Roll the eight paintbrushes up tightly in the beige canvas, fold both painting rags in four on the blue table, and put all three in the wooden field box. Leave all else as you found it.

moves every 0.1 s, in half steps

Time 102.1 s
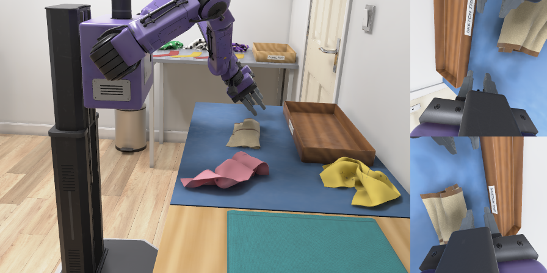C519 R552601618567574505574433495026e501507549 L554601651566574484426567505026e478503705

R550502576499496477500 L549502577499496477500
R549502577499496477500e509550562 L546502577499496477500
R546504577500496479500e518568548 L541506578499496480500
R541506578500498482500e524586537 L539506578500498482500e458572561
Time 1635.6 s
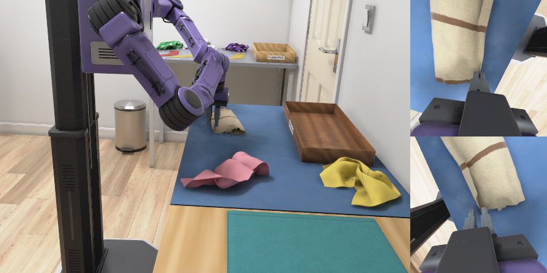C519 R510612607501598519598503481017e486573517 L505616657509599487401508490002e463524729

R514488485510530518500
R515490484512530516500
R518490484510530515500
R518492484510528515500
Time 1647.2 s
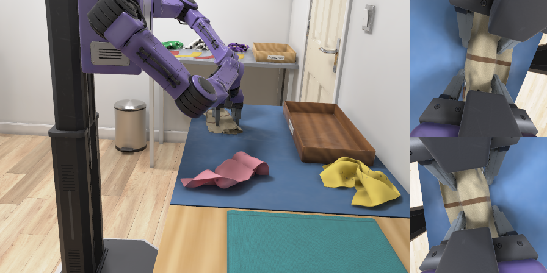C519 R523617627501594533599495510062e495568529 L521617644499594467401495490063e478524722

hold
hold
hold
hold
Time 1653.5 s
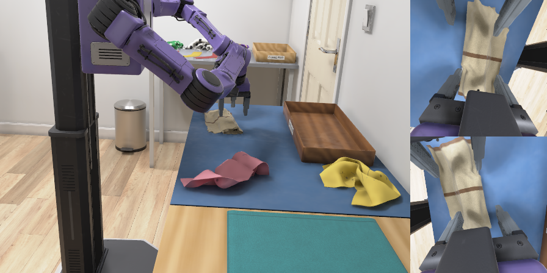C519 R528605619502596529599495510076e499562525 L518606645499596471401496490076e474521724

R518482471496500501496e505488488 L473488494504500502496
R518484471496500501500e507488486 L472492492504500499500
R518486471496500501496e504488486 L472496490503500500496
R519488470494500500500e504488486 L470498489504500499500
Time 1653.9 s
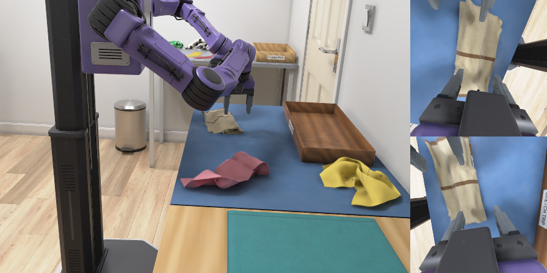C519 R530603615501596527599496510068e500560522 L514605644499596473401496490069e473520725

R521490469494500500496e504488486 L471502491506500500496
R522494468 L471506491
R519496470496500501496 L475508490506500500496
R518500471496500501500 L479512491
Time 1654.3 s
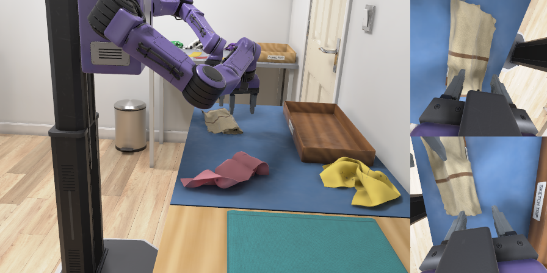C519 R534601610501597524599496510060e500558520 L508605642499597476401496490061e474520724

R513500475494500500496 L483512493506500500496
R508502482494500500500 L489512496
R504502489497500500496 L495508497503500500496
R500502494497500500500
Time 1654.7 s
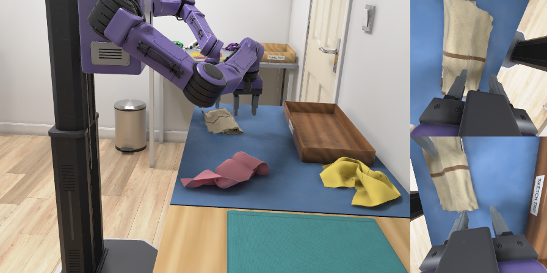C519 R536601606501598521599497510052e501557518 L506607641499598479401496490053e476521723

R500500497500500500496 L500502500500500500496
hold
R500500500500500500496 L500500500500500500496
hold
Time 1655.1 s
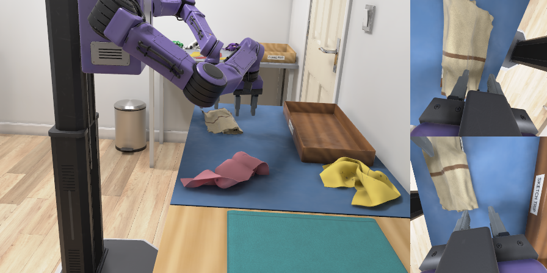C519 R536601606501598521599497510044e501557518 L506608641499598479401496489045e476521723

R500500500500500500496 L500500500500500500496
hold
R500500500500500500496 L500500500500500500496
hold
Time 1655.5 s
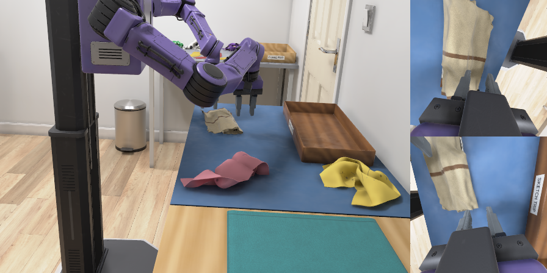C519 R536601606501598521599497510036e501557518 L506608641499598479401496489037e476521723

R500500500500500500496 L500500500500500500496
hold
R500500500500500500496 L500498500500500500496
hold
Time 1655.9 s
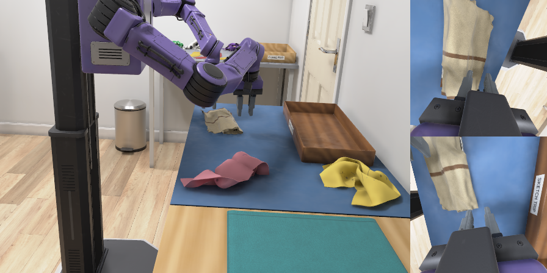C519 R536601606501598521599497510028e501557518 L506608641499598479401496490029e476521723

R500500500500500500496 L499500498500500500496
L499500498503500500500
L499502498504500499500
L499506498507500499500
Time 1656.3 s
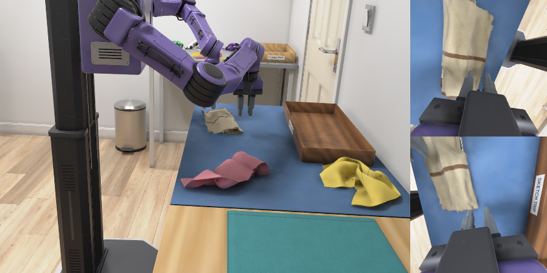C519 R536601606501598521599497510024e501557518 L506608641499598480401497489025e476521723

L497512497507502499500
L497518497510500499500
L496520495510500499500
L496522495510500499500
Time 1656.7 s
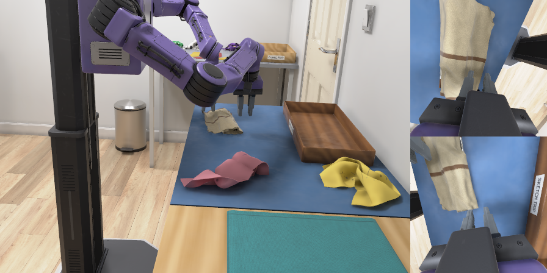C519 R536601606501598521599497510024e501557518 L506610641499599485401498489025e480521721

L493524495508500501500
L495526497508500501500
L495526497508500501500e521514484
L497526497509500498500
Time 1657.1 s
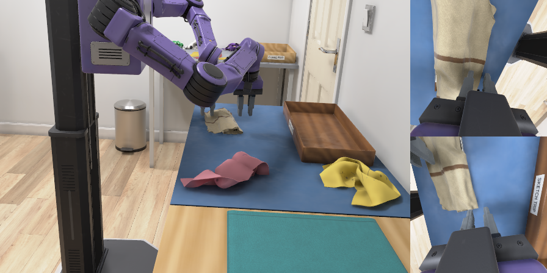C519 R536601606501598521599497510024e501557518 L505615640499599490401498489025e485522717

L497524497507500499500
L497518497507500499500
L499512498
L500506500
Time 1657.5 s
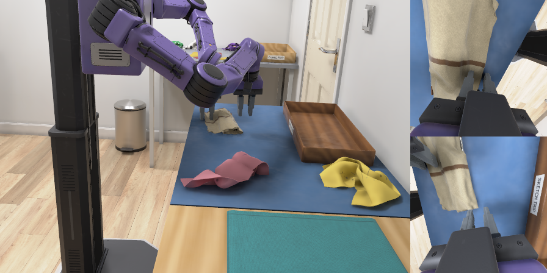C519 R536601606501598521599497510024e501557518 L505618639499600494401499489025e488524715

hold
hold
hold
hold
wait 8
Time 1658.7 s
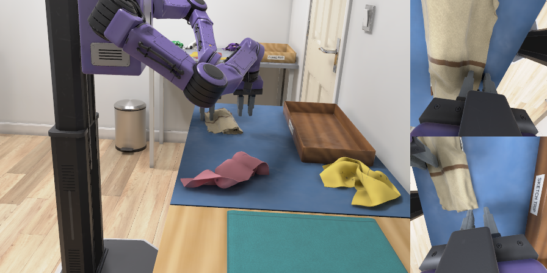C519 R536601606501598521599497510024e501557518 L505618640499600494401499489025e488524715

hold
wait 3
L500500500500500500496
L502500499
L503500500500500500496
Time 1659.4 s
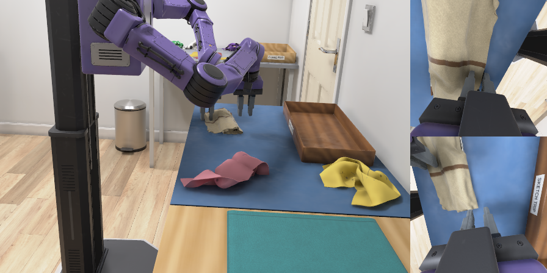C519 R536601606501598521599497510024e501557518 L505618640499600494401499489021e488524715

hold
L503500500500500500496
L503500500
L503500500500500500497
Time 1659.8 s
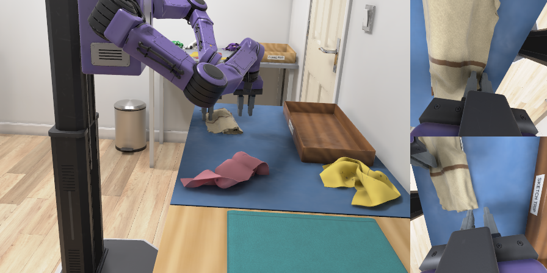C519 R536601606501598521599497510024e501557518 L505618640499600494401499489013e488524715

L503500500
L503500500500500500497
hold
L500500500500500500497
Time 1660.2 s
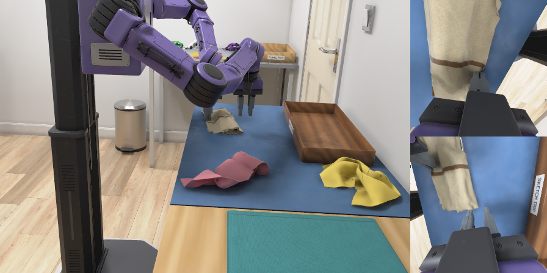C519 R536601606501598521599497510024e501557518 L506618640499600494401499489002e488524714

hold
hold
R499500498 L500498500500500500505
R497500497 L500496500
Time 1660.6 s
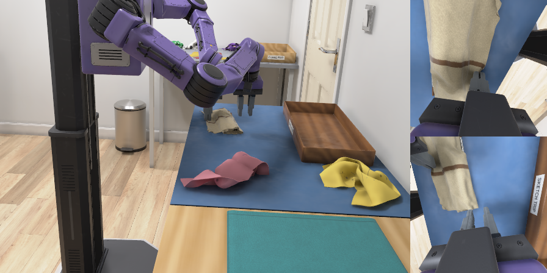C519 R536601606501598521599497510024e501557518 L506618640499600494401499489002e488524714

R496500493 L497492500
R496500490 L496488498
R498500489 L494482500
R496500490503500500500e489506491 L496478498497500500500
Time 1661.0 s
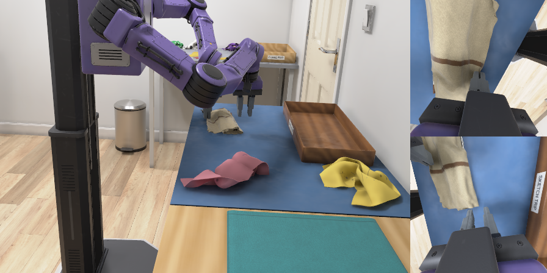C519 R536601604501598521599497510024e501557517 L505616640499600494401499489002e488523715

R496500490 L496474498
R495500488 L496470498496500501500e483492514
R497500487 L497464500496500501500
R497500487 L500460500496500501500
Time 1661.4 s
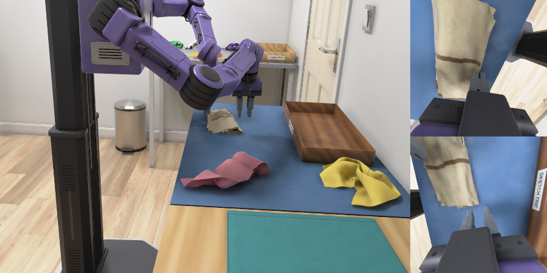C519 R535601602501597522599496510024e499558515 L504611639499600492401498489002e485521717

R496498490503500500500 L504458502496500501500
R496498490 L510458502496500501500
R497500487 L517460501494500500500
R498500489 L523462502
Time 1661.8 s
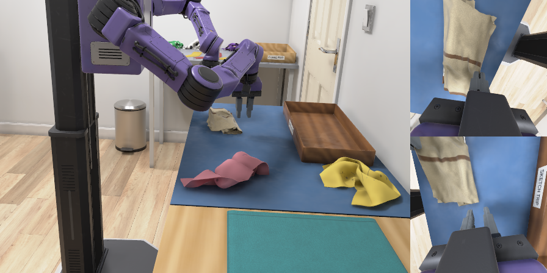C519 R535601601501597524599496510024e498558512 L506605640499599489401498489002e482518719

R498500491 L528464502496500501500
R498500494502500499500 L531466502496500501500
L535470504
L535474504497500500500
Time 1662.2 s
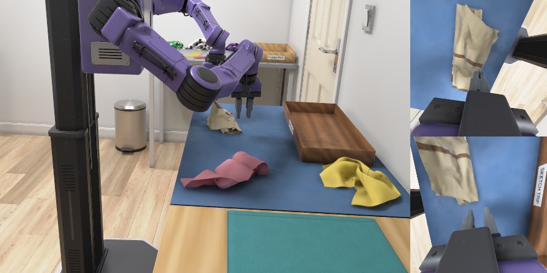C519 R534601599502597524599496510024e497558511 L512598640499599487401497489002e481516720

L538478504
L540480503
L542482503e507498496
L544484504
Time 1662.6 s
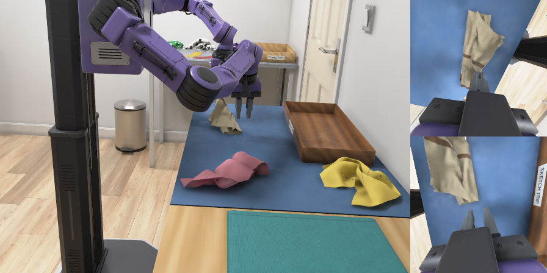C519 R534601599502597524599496510024e497558511 L518595641499599486401497489002e482514719

L544488504
L544488504
L544490504
L544492504
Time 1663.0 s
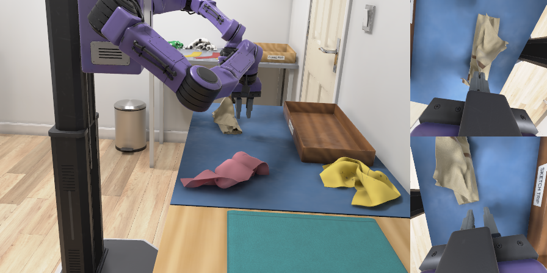C519 R534601599502597524599496510024e497558511 L525593642499599486401497489002e484514718

L545496503
L545500503500500497500
L545504503502500496500
L544506504502500496500
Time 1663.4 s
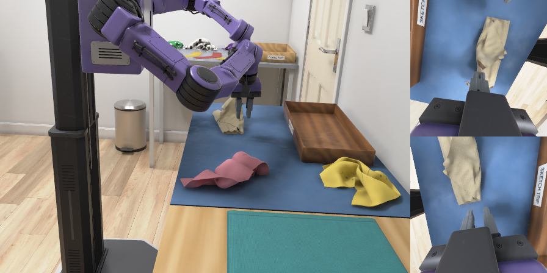C519 R534601599502597524599496510024e497558511 L533593642500599487401498489002e487513715

L544508504502500496500
L544512504502500496500e517510486
L544514504502500496500e517514486
L544516504502500496500
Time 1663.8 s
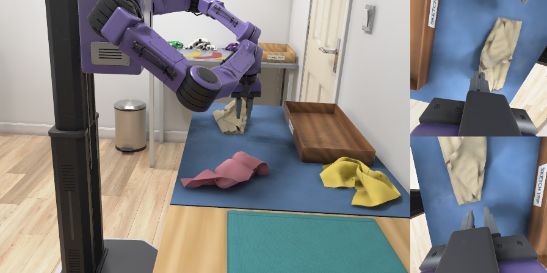C519 R534601599502597524599496510024e497558511 L541595643502599488401500490002e490514713

L544518504503500495500
L541520504503500495500
L538524504502500493500
L537526503502500493500
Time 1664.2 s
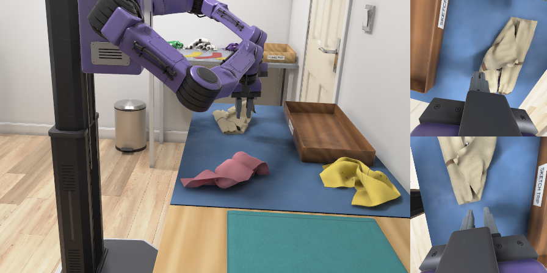C519 R534601599502597524599496510024e497558511 L547598644504599489401503490002e493516710

L534530502501500492500
L532532504501500492500
L527536503501500492500
L524538503501500492500
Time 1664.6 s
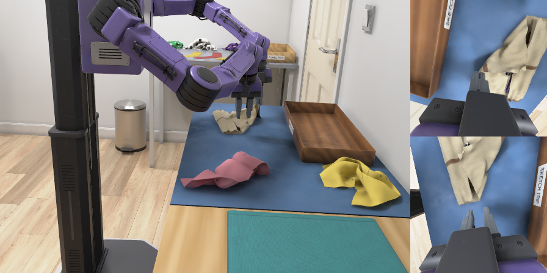C519 R534601599502597524599496510024e497558511 L553604645509599490401508490002e495518708

Re500500500 L524538503501500492500e508524491
L521538503501500492500
L520536501502498493500
L517532501502498493500
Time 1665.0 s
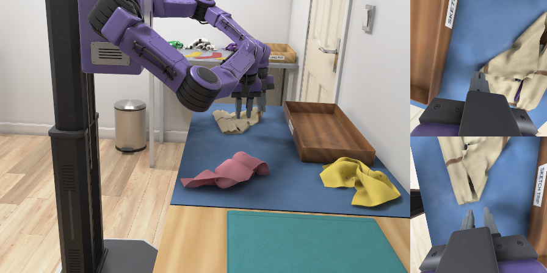C519 R534601599502597524599496510024e497558511 L557611645513599490401512489002e497522706

L514528501500500494500
L508524501499500496500
L507520502499500496500
L506514500
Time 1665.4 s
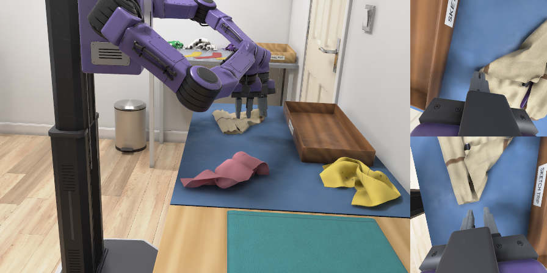C519 R534601599502597524599496510024e497558511 L559615645515598490402514489002e497523705

L504510499500500497500
L503508500
hold
hold
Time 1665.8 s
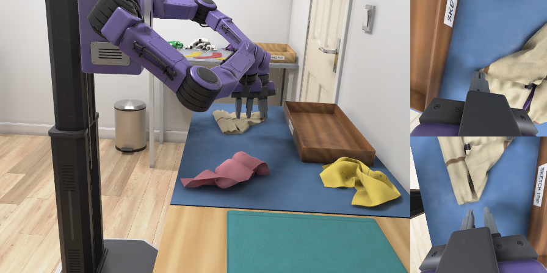C519 R534601599502597524599496510024e497558511 L559616645516598490402515489002e498524704

hold
R500500500500502500500 L500498500498500501500
R500498500501504502500 L500498500495500504500
R500498503501508502500 L500498500490500506500
R501498504501512502500 L500500500487500509500
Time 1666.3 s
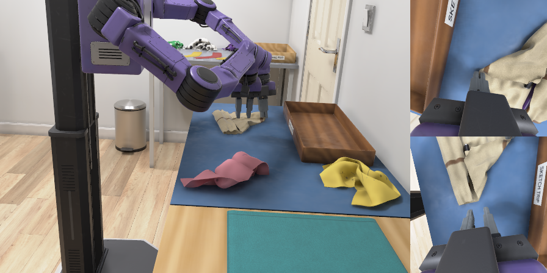C519 R534601599502597525600496507024e497558511 L559616645514598487401512489002e497524705

R501498507500516500500e498506504 L500500500484500512500
R501498510500520500500 L502498499481500514500
R501498513503524500500 L500498500478500514500
R502498514503528500500 L500498500478500514500
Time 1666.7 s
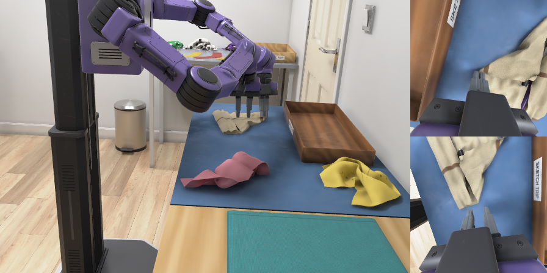C519 R535601601505597525600496495024e497558512 L559616645506597476401503488002e496527706

R502498517503532500500 L500498500478500514500
R501498520503534500500e505502514 L500498500479500516500
R501500523503534500500e503506519 L500498500479500516500
R501500526503532500500e503508521 L500498500479500516500
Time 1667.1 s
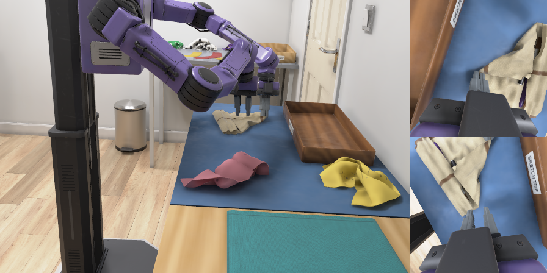C519 R535601604509596525597497478024e498559513 L559616645499594466401494488002e496529706

R502502527501532502500e504506523 L500498500479500516500
R502502527501534502500e505506524 L500498500479500516500
R504504529503534500500 L500498500479500516500
R504504529503534500500 L499498498479500516500
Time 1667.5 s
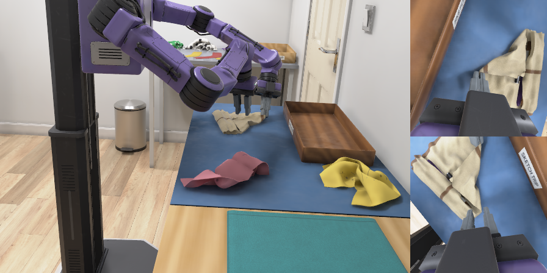C519 R535601609513596524590498457024e499560518 L559615645490588453402483490002e496533705

R503504531503534500500 L499498498481500514500
R503504531503534500500 L499500498482500513500
R505506533503534500500e505506533 L500500500485500510500
R505506533503532500500e503508534 L500500500490500506500
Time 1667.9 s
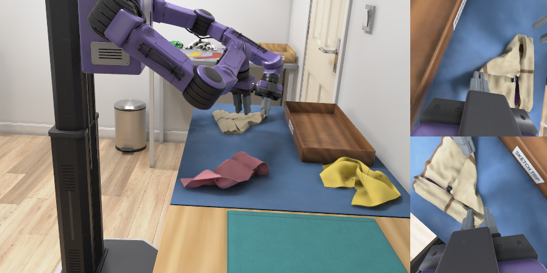C519 R536602615518596522580499440024e500560523 L559615645484581444403475492002e496536703

R503508534503532500500e502508536
R502508533503532500500e503506537 L500500500498500501500
R503510531503534500500e502504538
R503510531503534500500e502504538
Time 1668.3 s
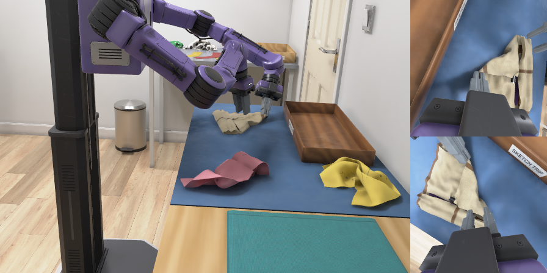C519 R537604620521596520567501425024e500561529 L559615645483580443404474492002e496537703

R505510533503534500500e500504540
R505512533503534500500e500504540
R503512531503534500500e500504540
R503512531503532500500e497504540
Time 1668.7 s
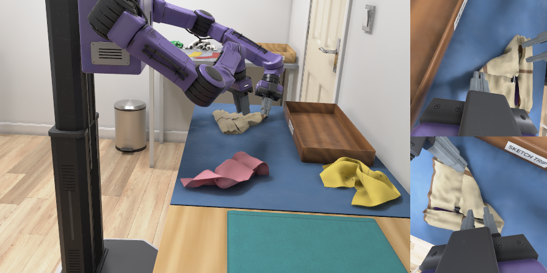C519 R537606626525596516550502414024e500562536 L559615645483581443404474492002e496537703

R502512530503532500500e497504540
R504514529503532500500e496504541
R502516527503534500500
R502516527503534500500
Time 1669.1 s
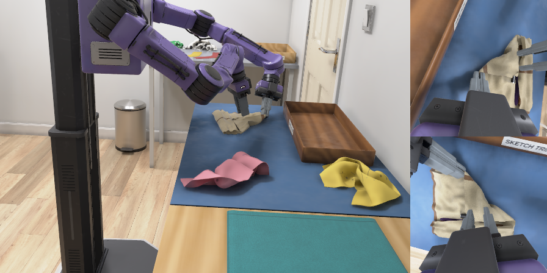C519 R538608630527595513535503406024e500562543 L559615645483581443404474492002e496537703

R503516524503534500500
R503516521503532500500
R503520521503526500500e491504535
R503522521503520500503e489506533
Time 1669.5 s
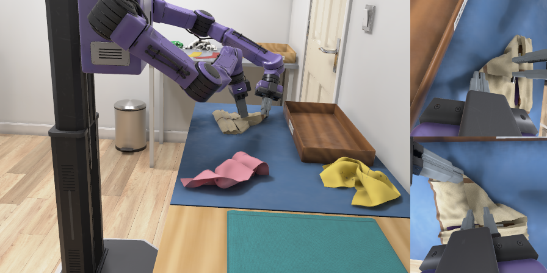C519 R538611635528595509515505401024e499562549 L559615645483581443404474492002e496537703

R501526520
R502528517
R501524513
R501518507
